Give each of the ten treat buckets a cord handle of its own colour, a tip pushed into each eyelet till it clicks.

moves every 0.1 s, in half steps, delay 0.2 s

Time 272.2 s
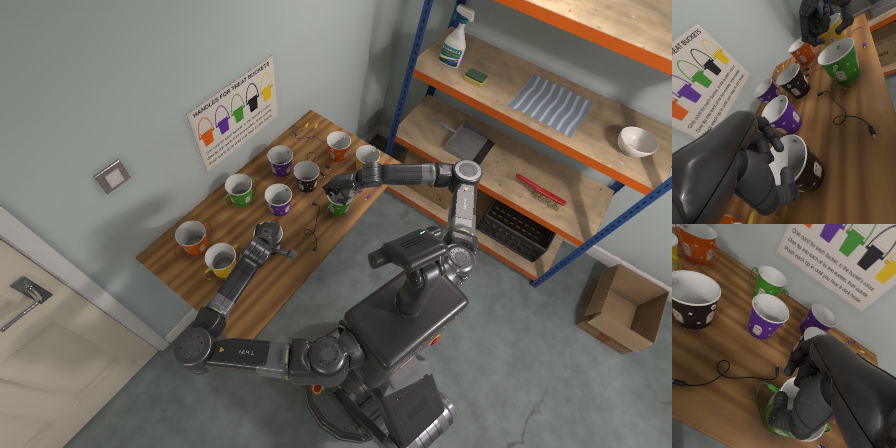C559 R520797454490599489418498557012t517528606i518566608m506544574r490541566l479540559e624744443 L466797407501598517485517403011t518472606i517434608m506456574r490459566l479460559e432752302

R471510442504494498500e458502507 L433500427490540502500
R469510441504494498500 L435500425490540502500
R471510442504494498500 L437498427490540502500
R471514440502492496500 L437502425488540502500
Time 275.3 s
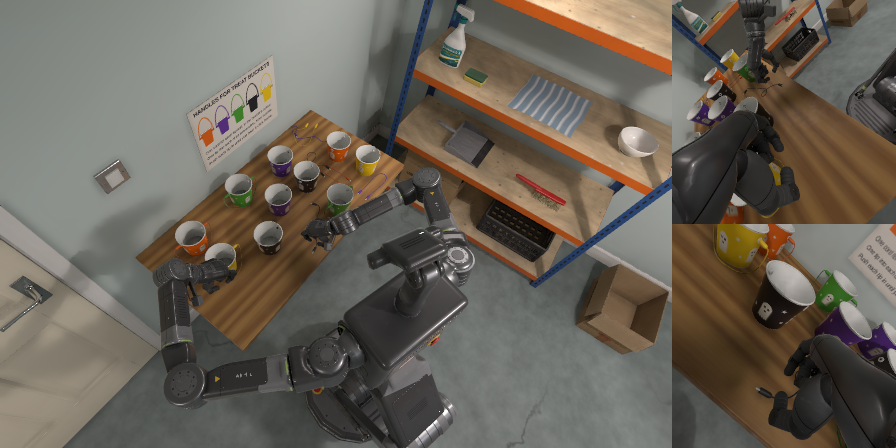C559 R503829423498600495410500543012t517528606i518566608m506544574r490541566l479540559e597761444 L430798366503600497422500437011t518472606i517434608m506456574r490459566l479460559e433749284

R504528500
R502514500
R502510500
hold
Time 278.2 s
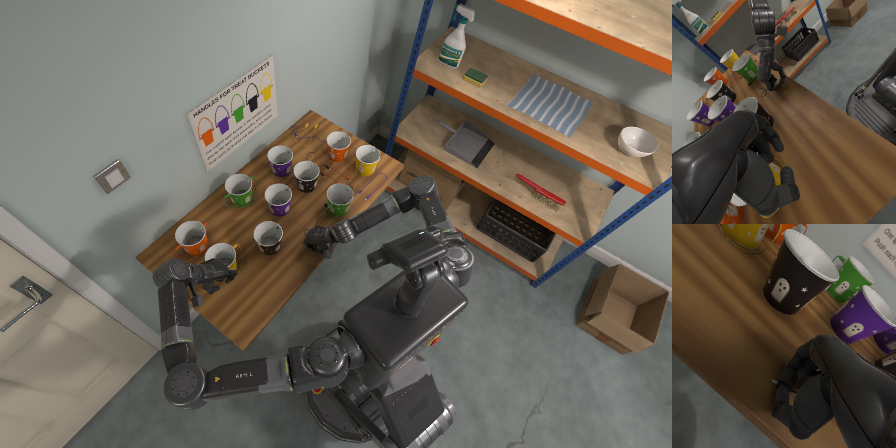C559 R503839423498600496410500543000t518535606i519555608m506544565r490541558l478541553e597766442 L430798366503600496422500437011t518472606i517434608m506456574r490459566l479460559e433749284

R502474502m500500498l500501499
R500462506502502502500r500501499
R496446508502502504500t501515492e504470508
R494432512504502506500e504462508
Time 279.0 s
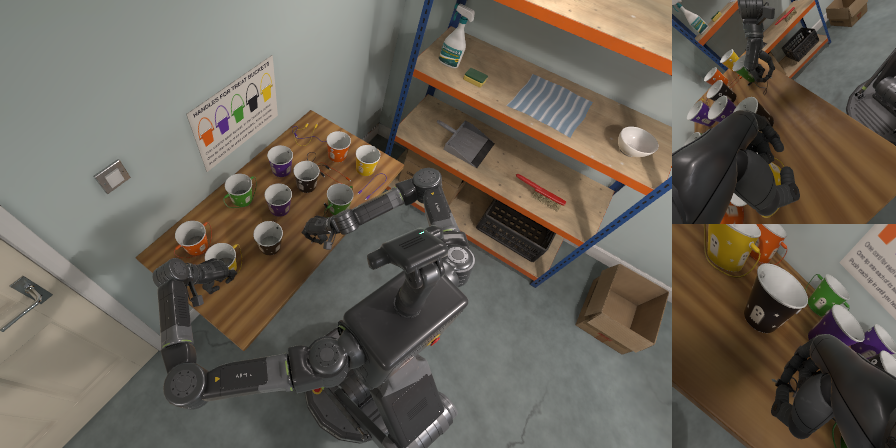C559 R501822426494600499411495545000t518536606i519554609m506545563r490542557l478542551e598758444 L430798366503600496422500437011t518472606i517434608m506456574r490459566l479460559e433749284

R491412540508506510500
R491416546508506512500
R491416554510506512500
R493418558510506512500
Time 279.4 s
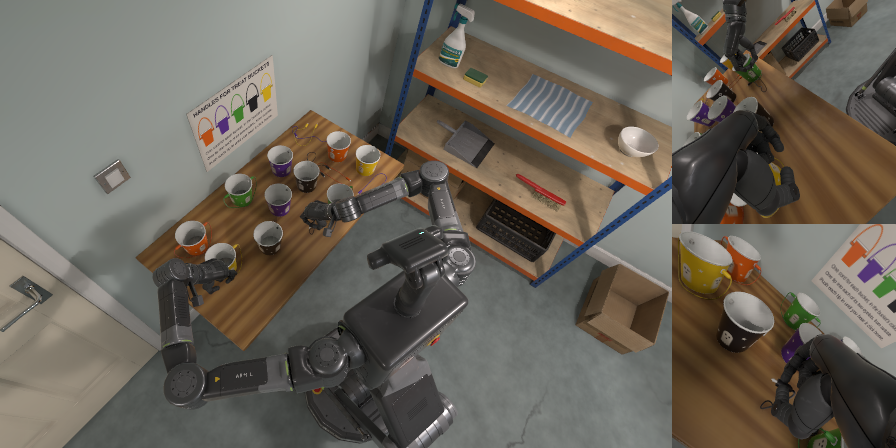C559 R499805433487599504413487548000t518536606i519554609m506545563r490542557l478542551e601749445 L430798366503600496422500437011t518472606i517434608m506456574r490459566l479460559e433749284

R491416560510508514500e514466500
R491420556510508514500e512466500
R493424548508506512500
R495432542506504508500
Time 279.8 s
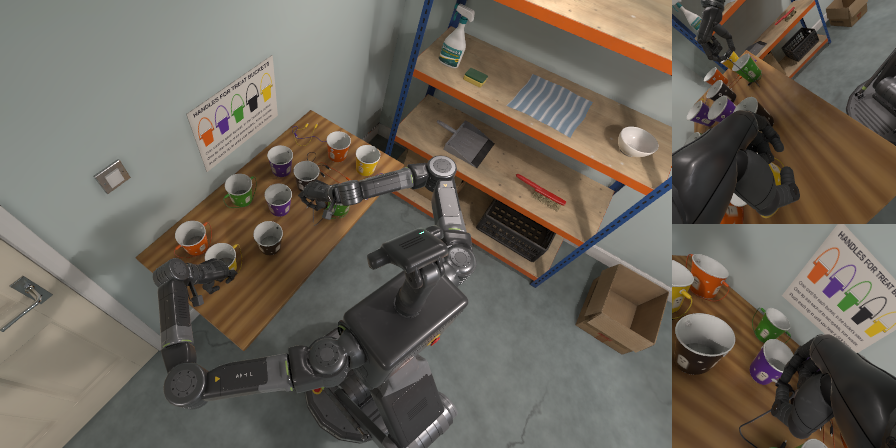C559 R497788445479597512417476551000t518536606i519554609m506545563r490542557l478542551e604743446 L430798366503600496422500437011t518472606i517434608m506456574r490459566l479460559e433749284

R495436534504502506500
R496440526504502504500
R496444518t501513493i503486490r499501499l500500499
R498448514
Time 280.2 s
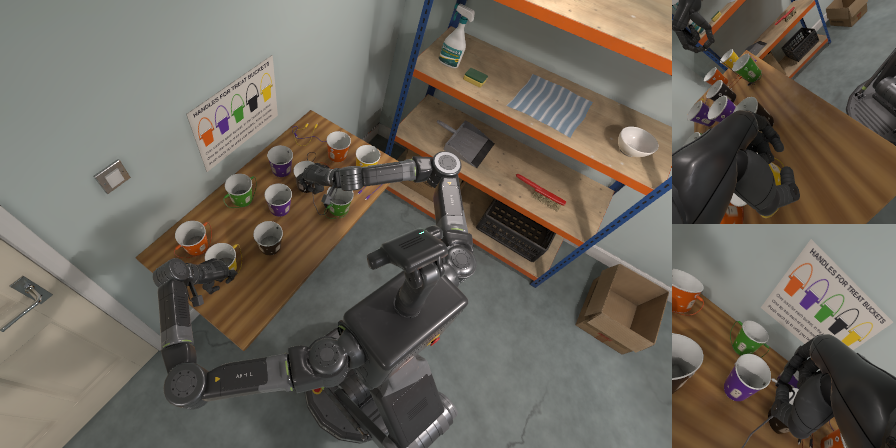C559 R495775453474595516420470552000t518536606i519554609m506545563r490542557l478542551e605738445 L430798366503600496422500437011t518472606i517434608m506456574r490459566l479460559e433749284

R498456510
R500458508e496474498
R502464502
R502468500
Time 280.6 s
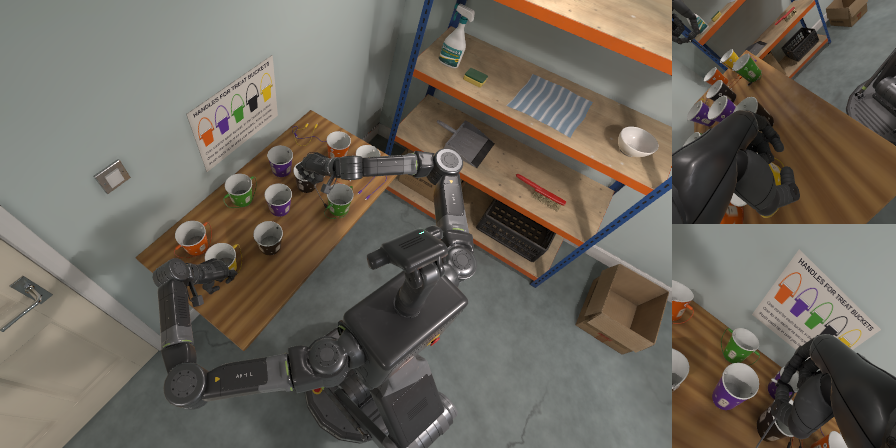C559 R494766456474595517420469552000t518536606i519554609m506545563r489543556l478542551e605734445 L430798366503600496422500437011t518472606i517434608m506456574r490459566l479460559e433749284

R504472498
R504472498
R504474496
R504478496
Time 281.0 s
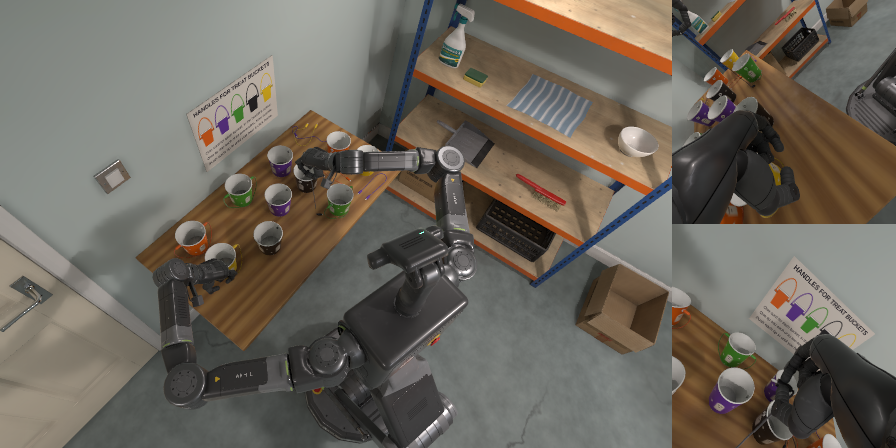C559 R494760456474595517420469552000t518536606i519554609m506545563r489543556l478542551e604730444 L430798366503600496422500437011t518472606i517434608m506456574r490459566l479460559e433749284

R504478496
R504480496
R502484496
R502488498
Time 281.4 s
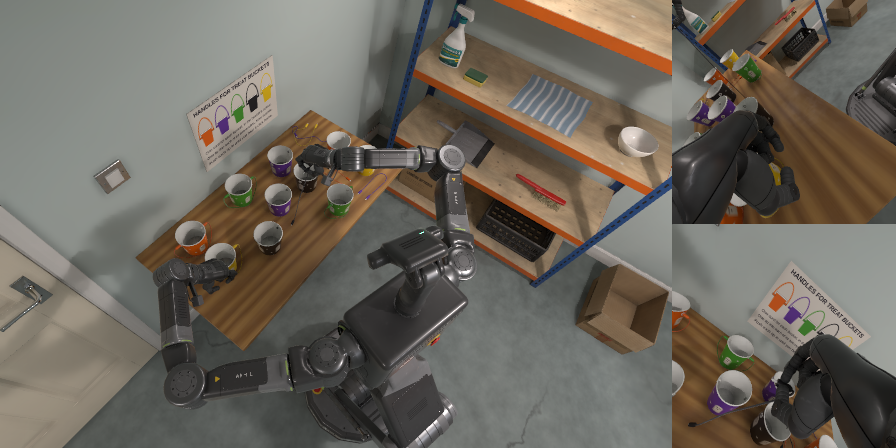C559 R494756455474595517420469552000t518536606i519554609m506545563r489543556l478542551e604728444 L430798366503600496422500437011t518472606i517434608m506456574r490459566l479460559e433749284

hold
hold
hold
hold
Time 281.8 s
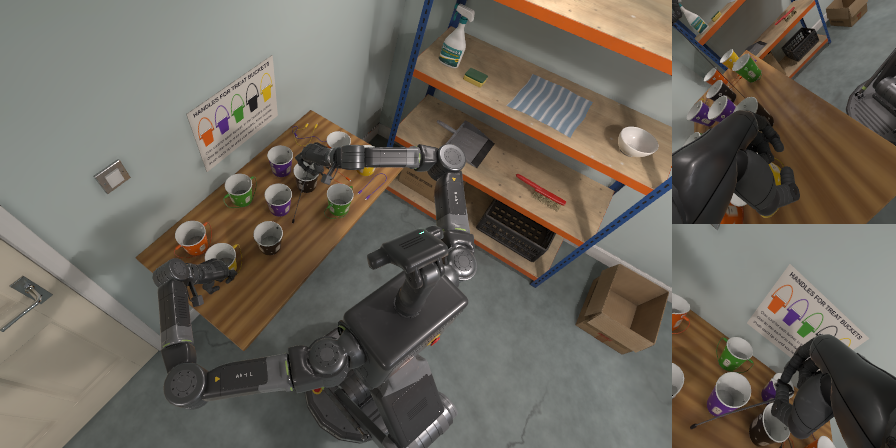C559 R494754455474595517420469552000t518536606i519554609m506545563r489543556l478542551e604727444 L430798366503600496422500437011t518472606i517434608m506456574r490459566l479460559e433749284

hold
hold
hold
hold
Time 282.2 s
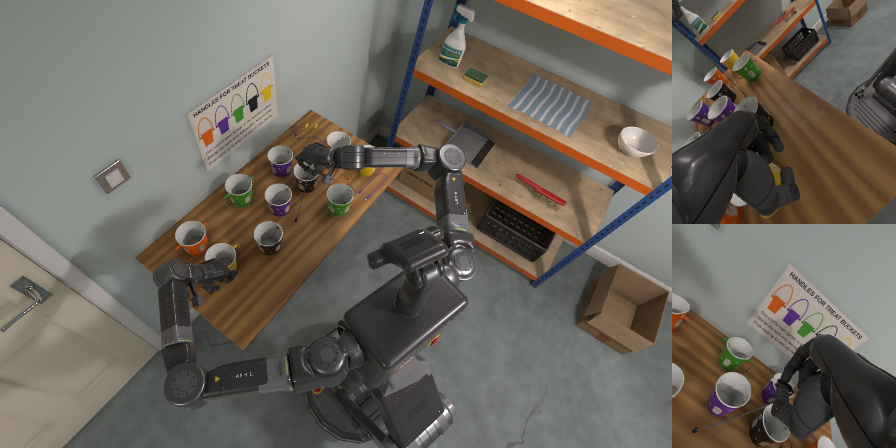C559 R494754455474595517420469552000t518536606i519554608m506545563r489543556l478542551e604727444 L430798366503600496422500437011t518472606i517434608m506456574r490459566l479460559e433749284

hold
hold
hold
hold
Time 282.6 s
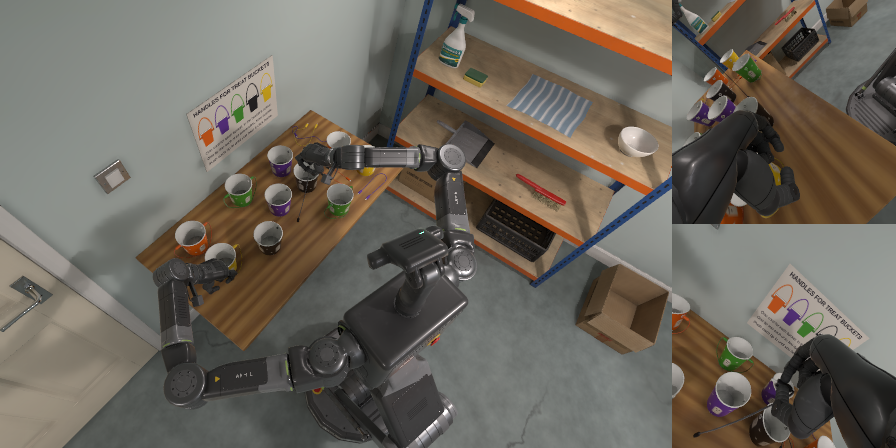C559 R494754455474595517420469552000t518536606i519554608m506545563r489543556l478542551e604727444 L430798366503600496422500437011t518472606i517434608m506456574r490459566l479460559e433749284

hold
R504498492
R502498482
R501496468
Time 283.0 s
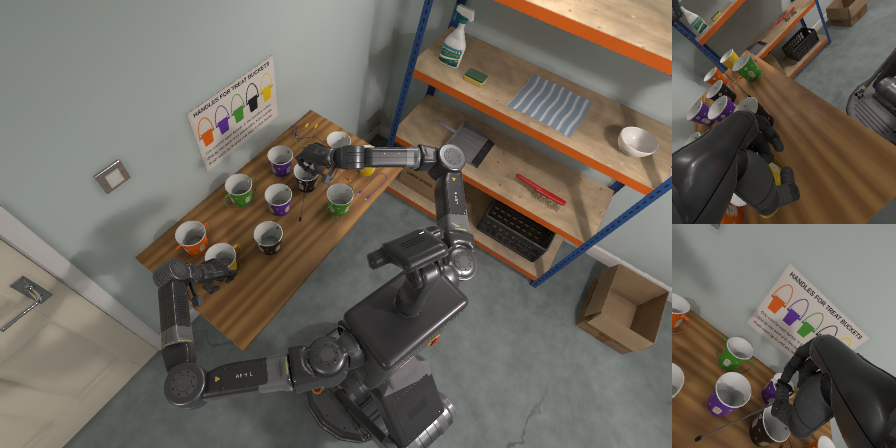C559 R494754455474595517420469552000t518536606i519554608m506545563r489543556l478542551e604727444 L430798366503600496422500437011t518472606i517434608m506456574r490459566l479460559e433749284

R499496456
R499498440
R499498428e482484496
R499498420e476480494
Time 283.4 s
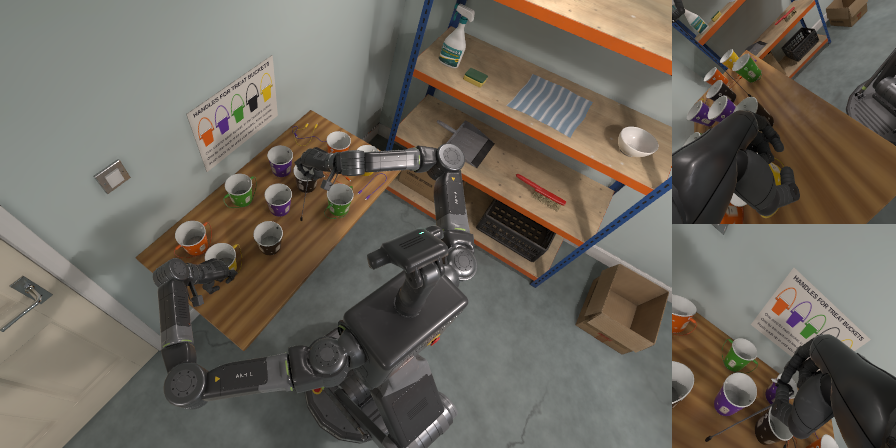C559 R493754448474595517420469552000t518536606i519554608m506545563r489543556l478542551e603727444 L430798366503600496422500437011t518472606i517434608m506456574r490459566l479460559e433749284

R497498418e472480494
R497500416
R495496418
R493498418
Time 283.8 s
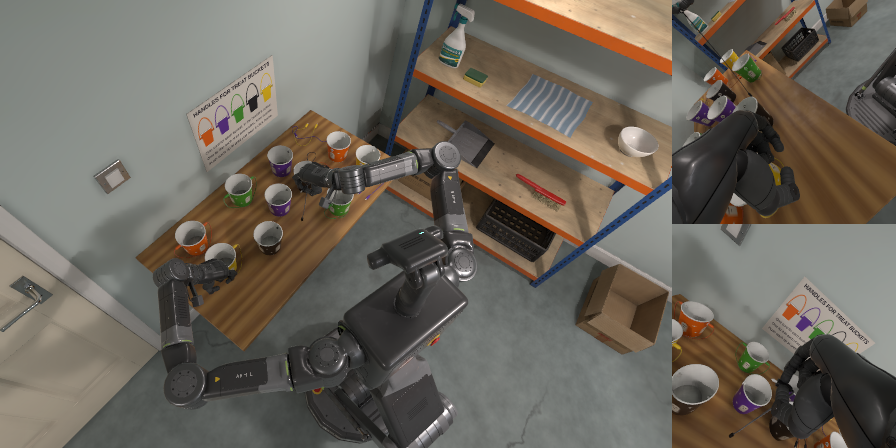C559 R492754433474595517420469552000t518536606i519554608m506545563r489543556l478542551e599723443 L430798366503600496422500437011t518472606i517434608m506456574r490459566l479460559e433749284

R487498420
R481498422t500513493i503485489
R473498424e432474475
R467498425
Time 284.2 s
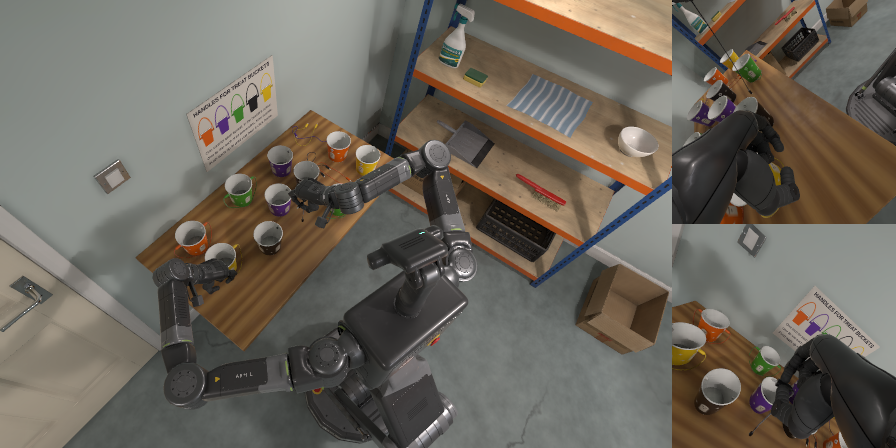C559 R490754417474595517420469552000t518536606i519554608m506545563r489543556l478542551e589720441 L430798366503600496422500437011t518472606i517434608m506456574r490459566l479460559e433749284

R463498427
R461498429
R461496429
R461496429
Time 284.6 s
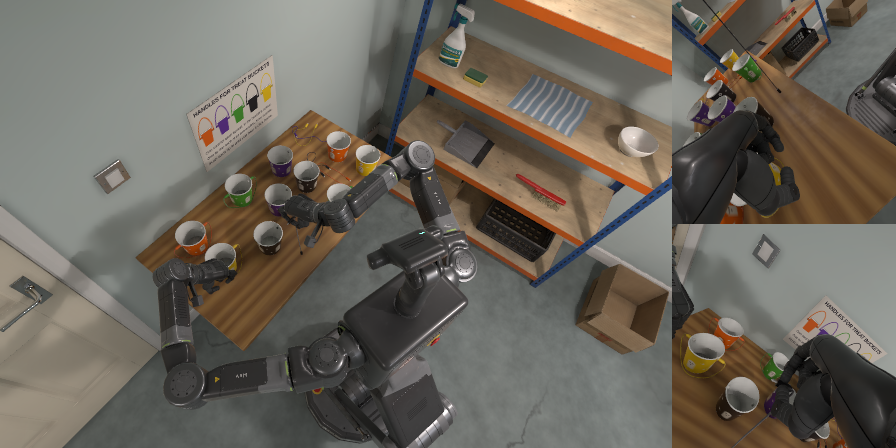C559 R481754400474595517420469552000t518536606i519554608m506545563r489543556l478542551e572716434 L430798366503600496422500437011t518472606i517434608m506456574r490459566l479460559e433749284

R461498429e431484451
R461498429
R463500433
R467502439
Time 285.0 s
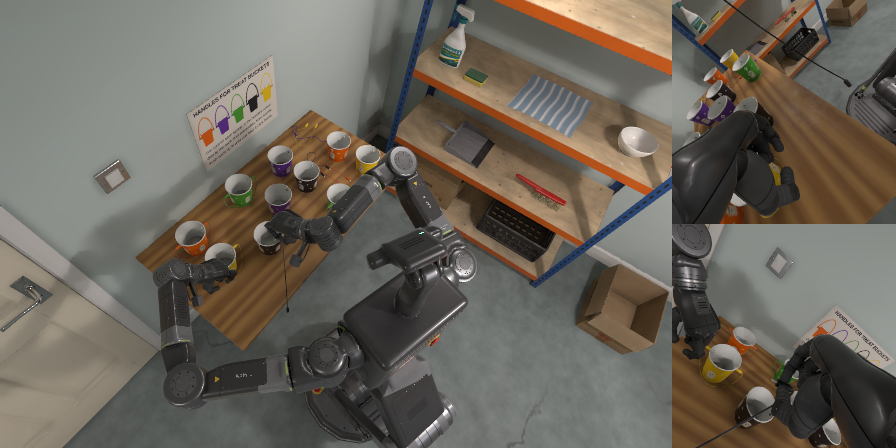C559 R474754388474595517420469552000t518536606i519554608m506545563r489543556l478542551e561714428 L430798366503600496422500437011t518472606i517434608m506456574r490459566l479460559e433749284

R471506448
R479510462
R488514474
R496518486
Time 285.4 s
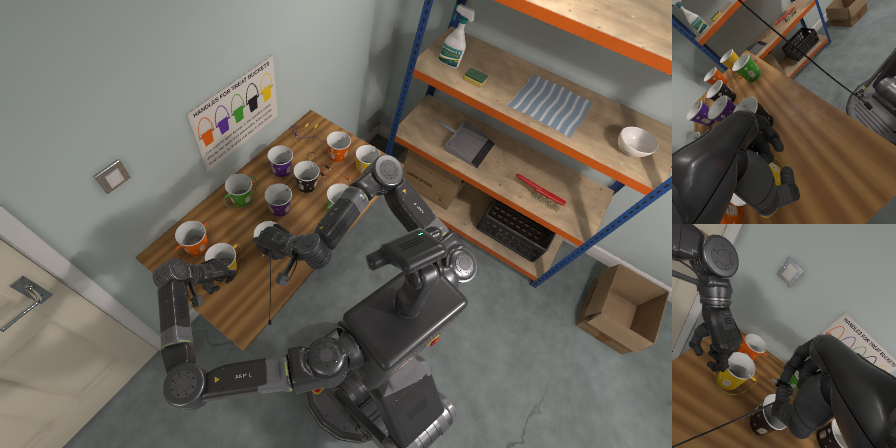C559 R467755376474595517420469552000t518536606i519554608m506545563r489543556l478542551e550713418 L430798366503600496422500437011t518472606i517434608m506456574r490459566l479460559e433749284

R500522494
R502522498e494504496
R504520498
R504516498
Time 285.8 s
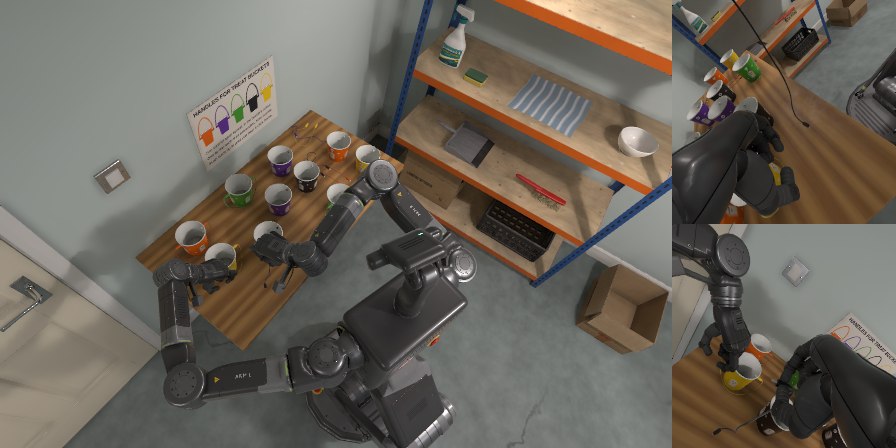C559 R465759374474595517420469552000t518536606i519554608m506545563r489543556l478542551e546715416 L430798366503600496422500437011t518472606i517434608m506456574r490459566l479460559e433749284

R504512500
R502508500
hold
R502500502
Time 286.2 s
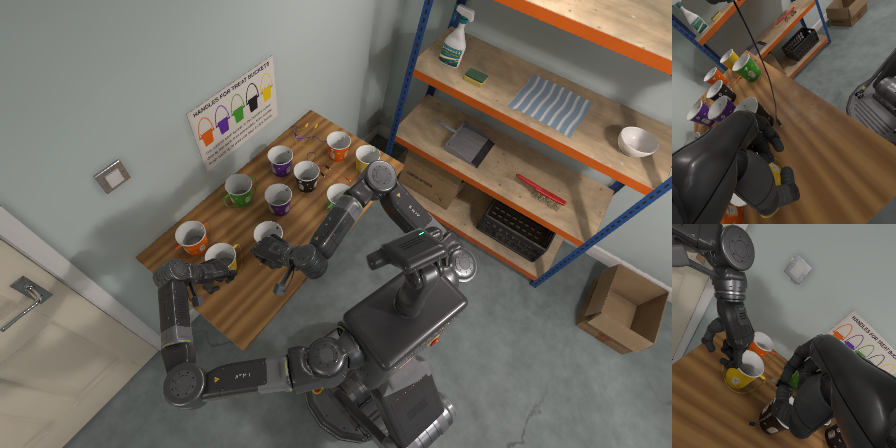C559 R465763374474595517420469552000t518536606i519554608m506545563r489543556l478542551e546716416 L430798366503600496422500437011t518472606i517434608m506456574r490459566l479460559e433749284

R502498504
R498498508
R494500512
R488500518
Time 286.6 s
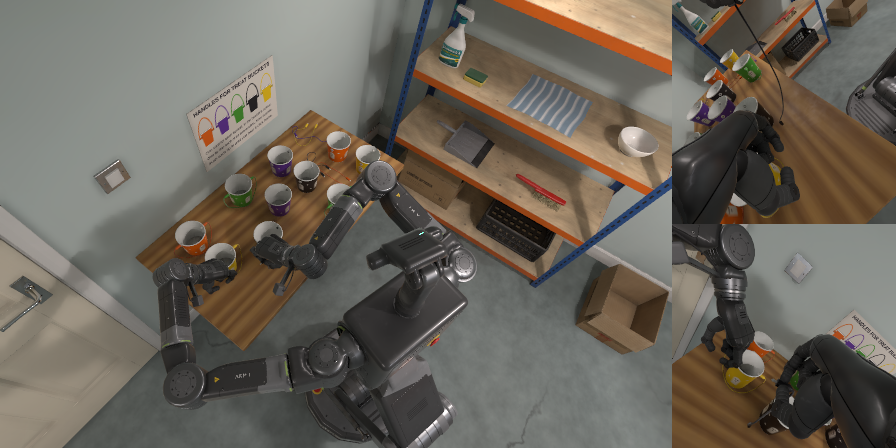C559 R465763374474595517420469552000t518536606i519554608m506545563r489543556l478542551e546716416 L430798366503600496422500437011t518472606i517434608m506456574r490459566l479460559e433749284

R484500522
R478500528
R477500532
R475500534
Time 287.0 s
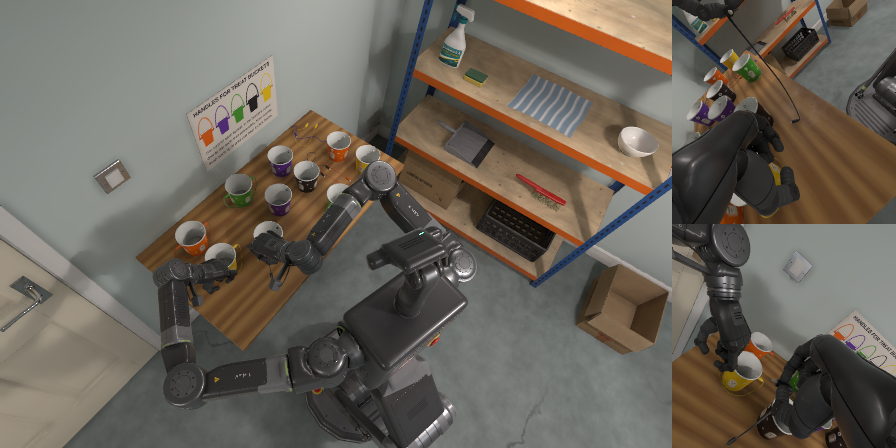C559 R462764378474595517420469552000t518536606i519554608m506545563r489543556l478542551e546718417 L430798366503600496422500437011t518472606i517434608m506456574r490459566l479460559e433749284

R475500534
R475502534e500504502
R475502534
R475502536
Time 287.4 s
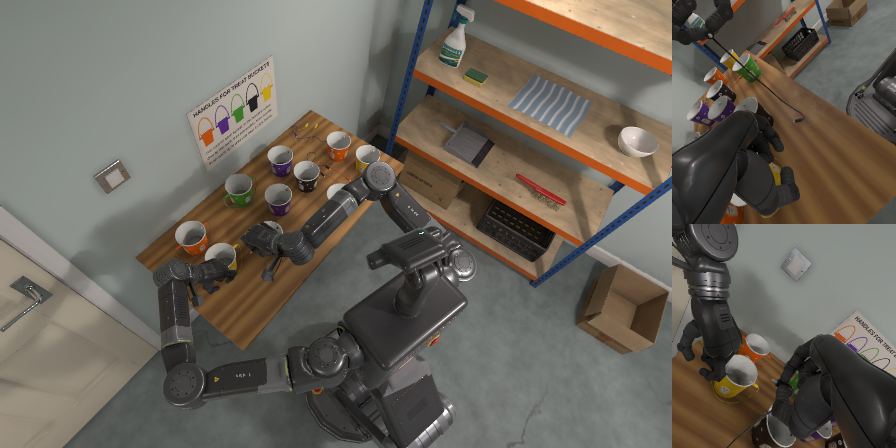C559 R455764386474595517420469552000t518536606i519554608m506545563r489543556l478542551e547720418 L430798366503600496422500437011t518472606i517434608m506456574r490459566l479460559e433749284

R473502536
R473504538e492526502
R473506538500496500500e492538506
R471510541500492500500e494540508
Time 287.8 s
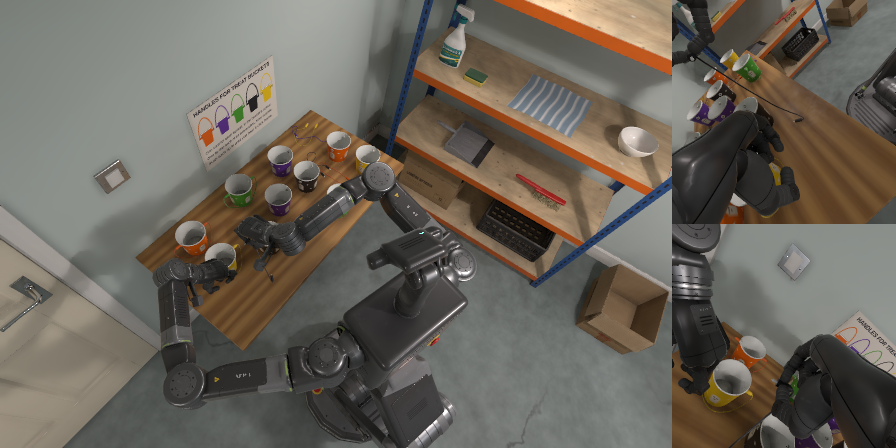C559 R449765393474595517420469552000t518536606i519554608m506545563r489543556l478542551e546723419 L430798366503600496422500437011t518472606i517434608m506456574r490459566l479460559e433749284

R469512543500488498500e498528508
R469518545498484496500
R467520547498480496500
R465524549498478496500
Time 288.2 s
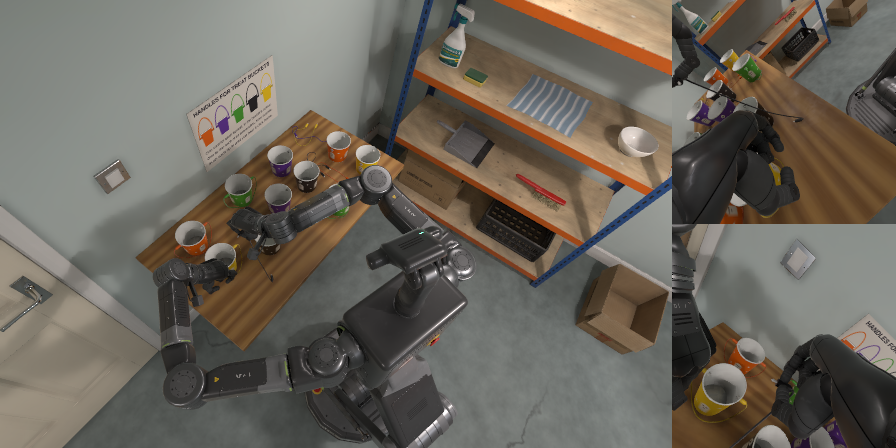C559 R443768400475596515417471547000t518536606i519554608m506545563r489543556l478542551e546728421 L430798366503600496422500437011t518472606i517434608m506456574r490459566l479460559e433749284

R467524549498474496500
R473530546498474494500 L506498502
R483534544498474494500 L512498506
R495540540498476496500 L524500516
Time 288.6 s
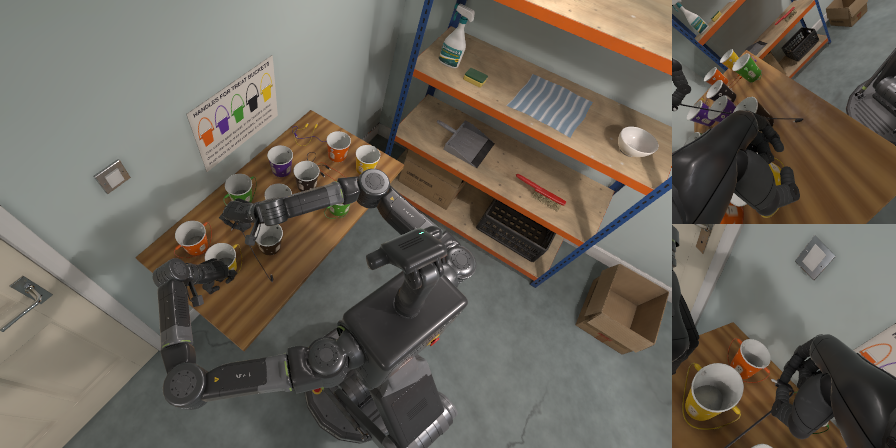C559 R436773410477597510409475533000t518536606i519554608m506545563r489543556l478542551e546734422 L430798366503600496422500437011t518472606i517434608m506456574r490459566l479460559e433749284

R507544540498478496500 L536502525
R519548536498478496500 L555504539
R525548532498480496500e514530516 L569508549
R524544526498482496500 L581512557
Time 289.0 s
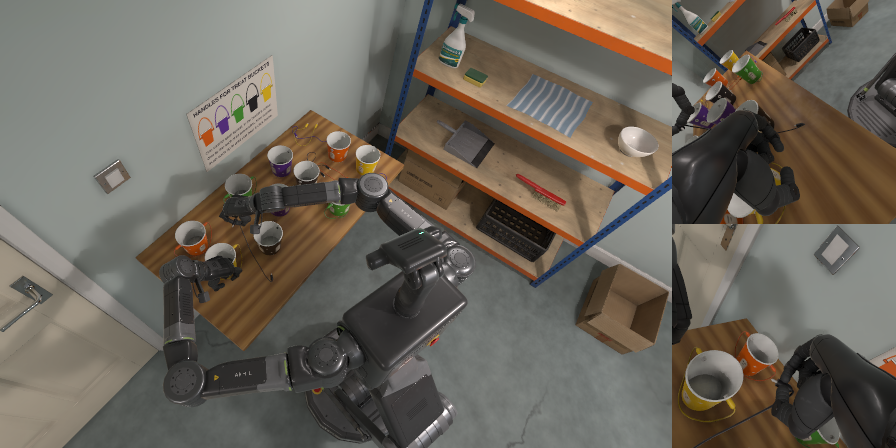C559 R435782418480598505404479519000t518536606i519554608m506545563r489543556l478542551e546740423 L435799370503600496422500437011t518472606i517434608m506456574r490459566l479460559e433749285

R520536522500486498500 L583516559500500500500
R516526514500490498500 L575516553
R512514508500494498500 L563514543e499502542
R506504502 L547510531e501502530
